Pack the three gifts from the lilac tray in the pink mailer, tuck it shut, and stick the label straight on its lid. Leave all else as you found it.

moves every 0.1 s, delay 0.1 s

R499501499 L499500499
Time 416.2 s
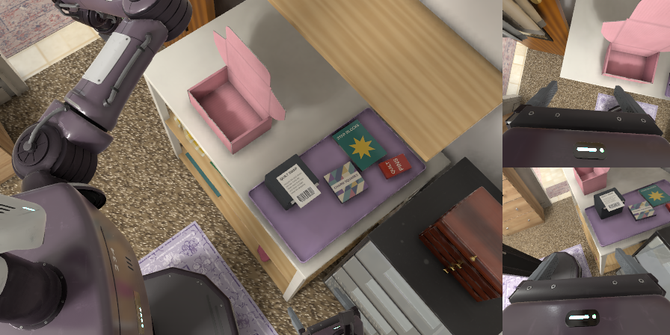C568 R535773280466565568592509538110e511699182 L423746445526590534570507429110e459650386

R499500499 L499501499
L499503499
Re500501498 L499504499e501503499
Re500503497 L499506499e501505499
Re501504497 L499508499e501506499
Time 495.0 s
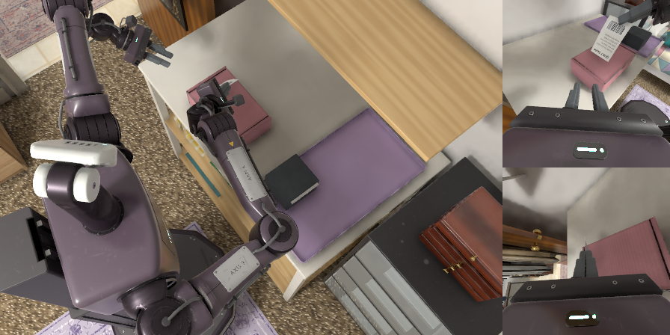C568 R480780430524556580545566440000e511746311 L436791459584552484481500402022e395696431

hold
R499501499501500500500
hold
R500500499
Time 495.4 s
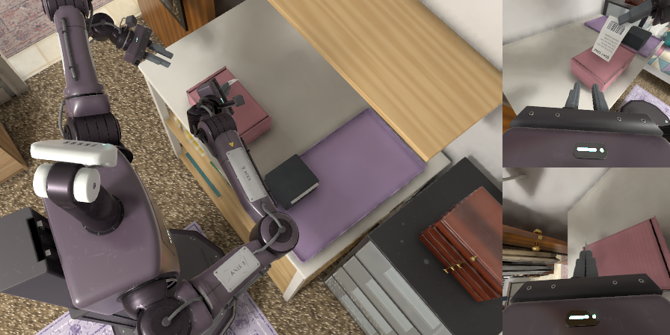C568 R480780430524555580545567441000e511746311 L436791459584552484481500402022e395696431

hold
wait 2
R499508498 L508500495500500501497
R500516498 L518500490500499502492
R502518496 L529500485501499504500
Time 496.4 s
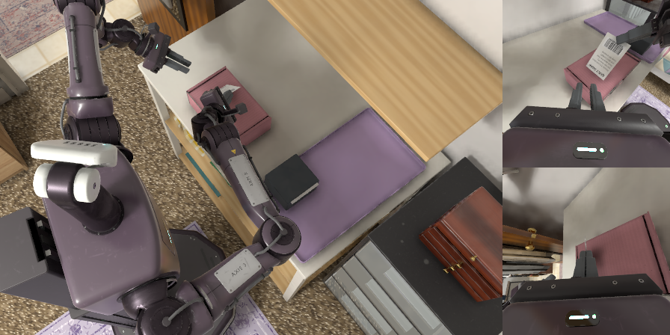C568 R482788428523555580546567441000e513747308 L452791452581557486484500401014e407686428

R506515490 L541500480501498506497
R505516492 L538505482501498505500e520487487
R504517494 L533511485501499503500
R502515496 L523517490501499502500
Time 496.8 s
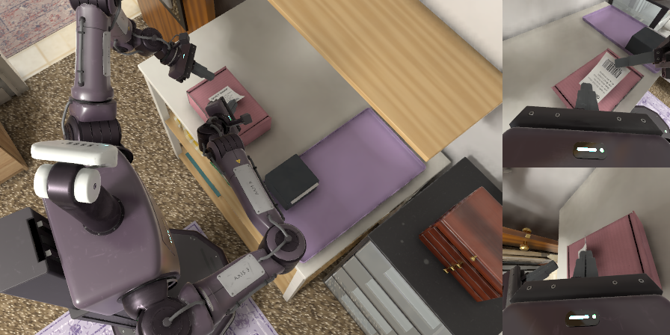C568 R485795424523555580546567441000e515748304 L470791444576564490487500401000e418679422

R501513496 L513521495
R501512497 L508521498500500500500
R500511498 L505518499
L502510498
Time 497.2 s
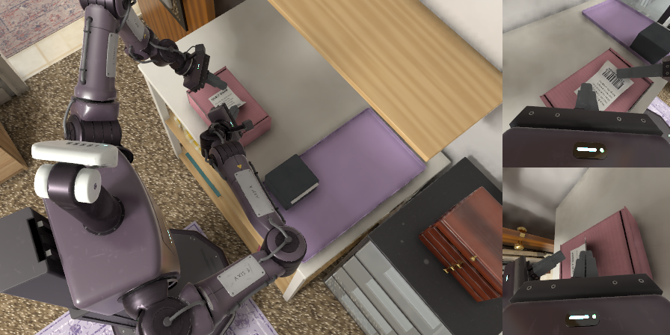C568 R486801423523555580546567441000e516749303 L478800441575566490487500401000e422684425

hold
hold
hold
L500505499
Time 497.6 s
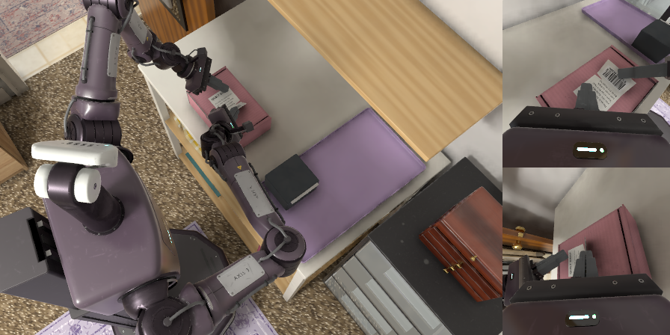C568 R486802423523555580546567441000e515750303 L479802441575565490487500401000e422686426

L500509499
L500511499
R500501498500500500510 L500510499
L499506500
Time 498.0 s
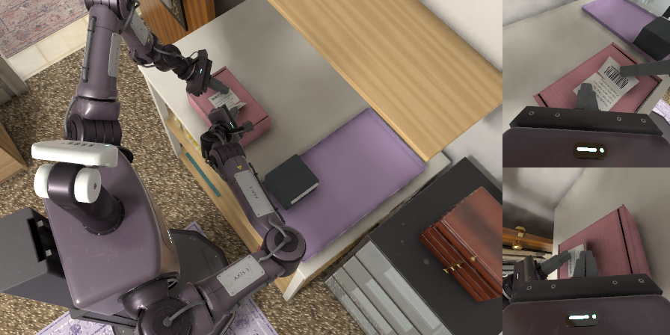C568 R486802423523555580546567441000e515750303 L479805441575565490487500401000e422689428

hold
R500500499
hold
hold
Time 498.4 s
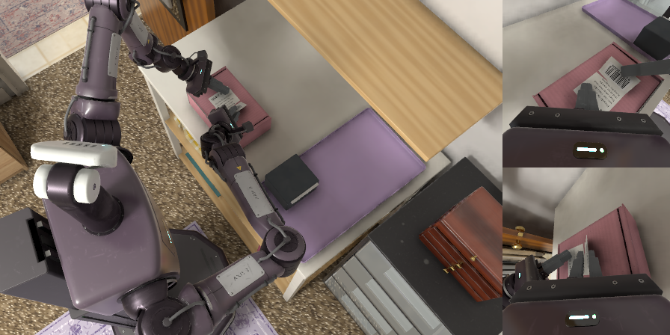C568 R486802423523555580546566441010e515750303 L479805441576565490487500401000e422690429

R501499498
R503494495
R506489490500500500510
R507486484499497496500
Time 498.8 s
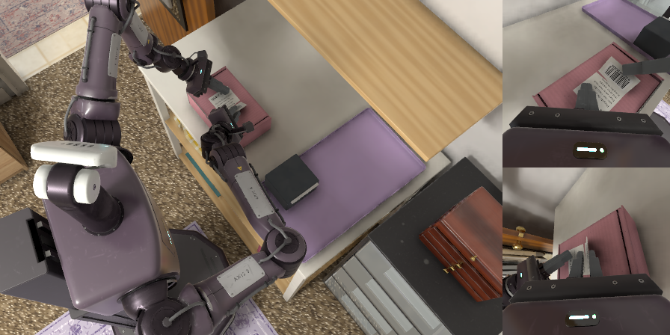C568 R486801422523555580546567441010e516749302 L479805441576564490487500401000e422690429

R507487479497495492524 L499505497
R505491476496493489500 L503505492
R503494475496491487530e513480486 L509505486
R502496475496491487500e511478488 L512506482
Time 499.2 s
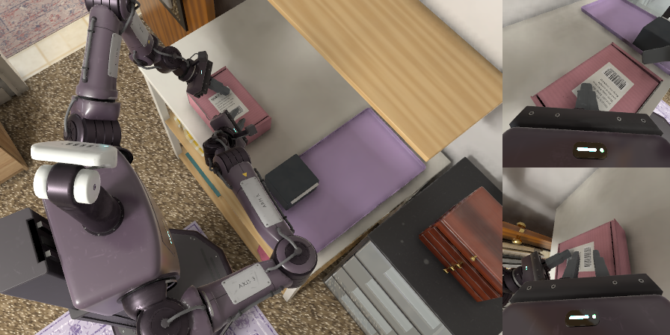C568 R489795413523556580556559442033e522745296 L480805440576564490487500401000e422690428

R502496476496491487515 L512506480
R503496476495491487500 L512505481e523496491
R503496476495491486515 L512505481e545499484
R502496476496491487500 L513505479e555499477
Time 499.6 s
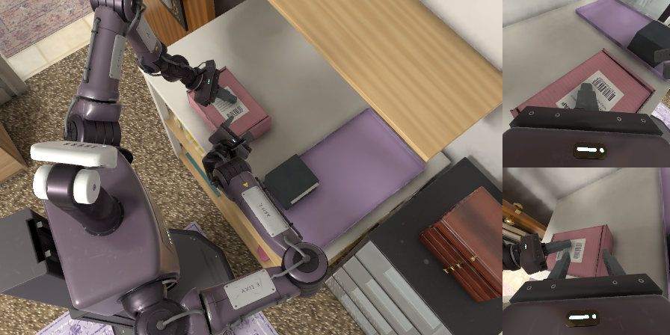C568 R490793403523556579575542448062e526736290 L486806432576565490487500401000e428689426

R502496476496491487515 L511505478e549502476
R502496476495491487500 L501506479e528501484
R502496476495491487514 L489506482e509500494
R502496477495491487500 L481506487
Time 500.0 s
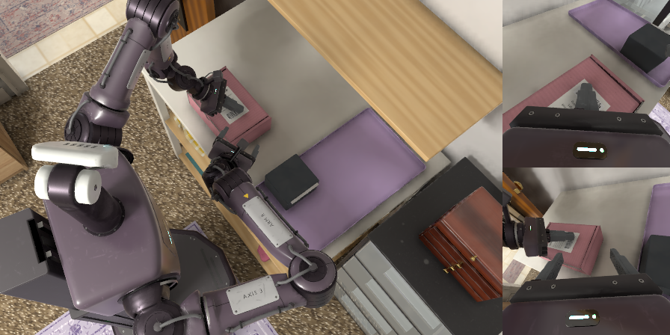C568 R492791392524557579588522458091e529727285 L490806423576565490487500401000e446690419

R502497478496492487506 L479506493
R502498482497493490500 L481506504
R501499488498495493500 L483505514
R500500494 L483505518
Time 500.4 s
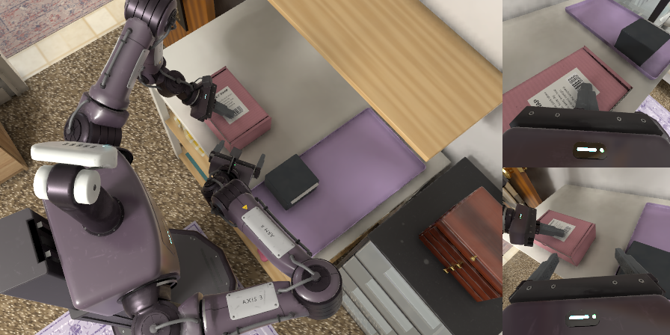C568 R492789383524557579595503468110e530720279 L482806421576564491487500401000e444691420

L483505519
L483505519
L484505518
L486505517
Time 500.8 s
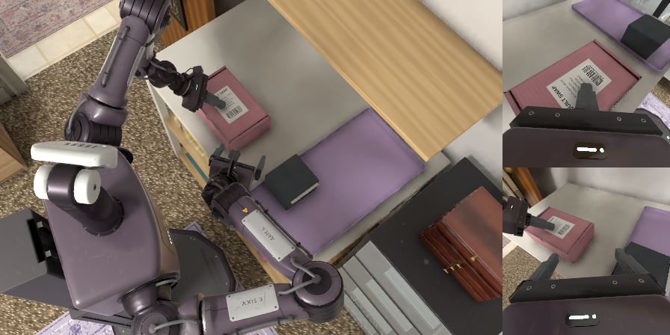C568 R492788381525557579595500470110e530719278 L476806429576564490487500401000e441692424

L488505515
L492505509
hold
hold
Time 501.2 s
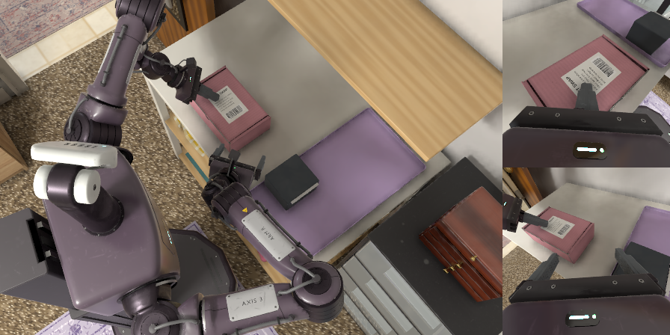C568 R492788381525557579595500470110e530719278 L471806435576564490487500401000e438694426

hold
hold
L496495500500500502507
L492485501500500501515e497481491
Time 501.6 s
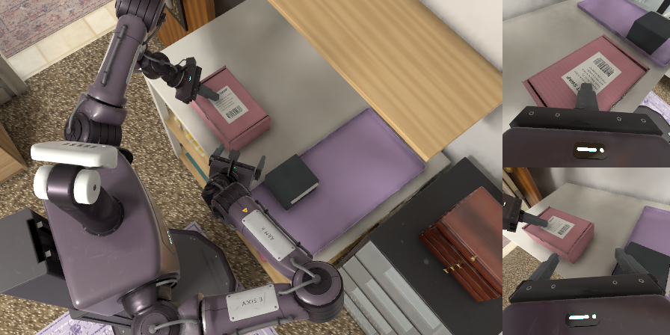C568 R492788381525557579595500470110e530719278 L471806435575565490487500401000e438694426

L489474503e484473491
L483471505500500499540e471470492
L474478514500501497532e457480501
L466487522499502495540e451496509
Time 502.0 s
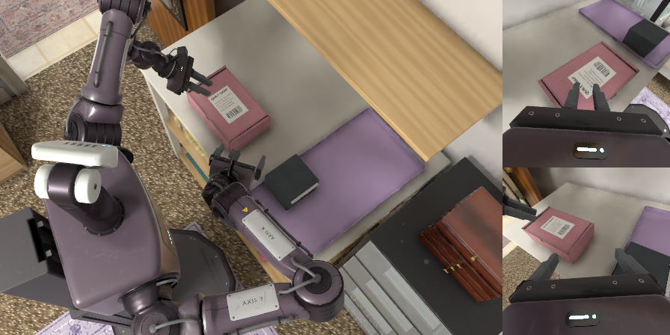C568 R492788381524557579595500470110e530719278 L465795438576564490487500401032e431684423

L461494528499502494531e449507512
L460496529499502493540e451513512
L461496527499502493530e459518511
L463497525499502494528e463519508
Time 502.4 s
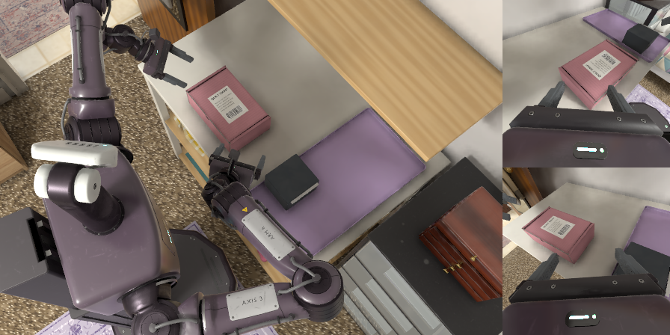C568 R492788382524557579595500470110e530719278 L448791450581557487484500401090e409687428

L471499520499501496500e471516505
L480499514500501497500
L490499506
L497500501500500499500
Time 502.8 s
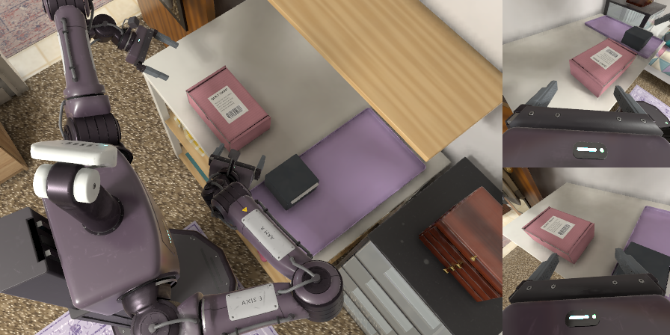C568 R492788382525557578595500470110e530719278 L436791459584552484482500402110e396694431

hold
hold
hold
hold
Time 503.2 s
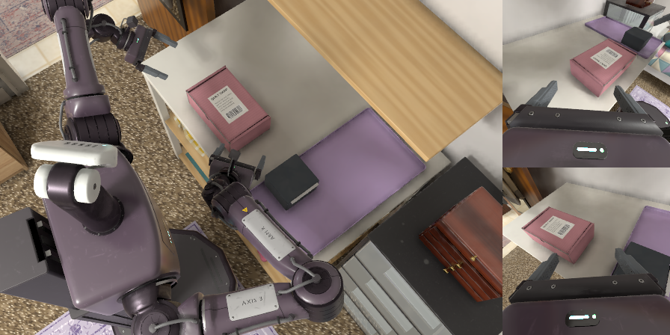C568 R492788382525557578595500470110e530719278 L436791459584551484482500402110e395695431

hold
hold
hold
hold
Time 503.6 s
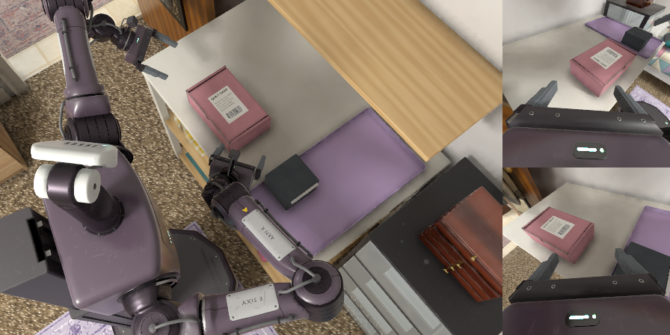C568 R492788382525557578595500470110e530719278 L436791459584551484482500402110e395695431

hold
hold
hold
hold
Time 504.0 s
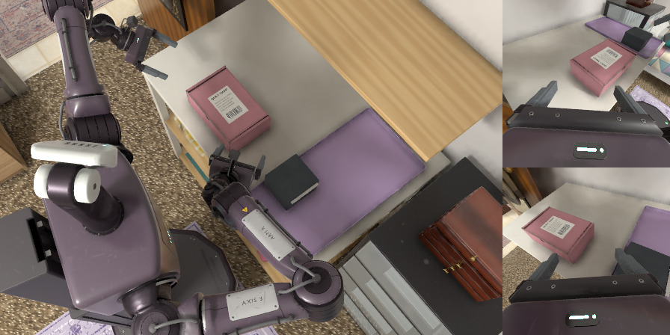C568 R492788382525557578595500470110e530719278 L436791459584551484482500402110e395695431

done
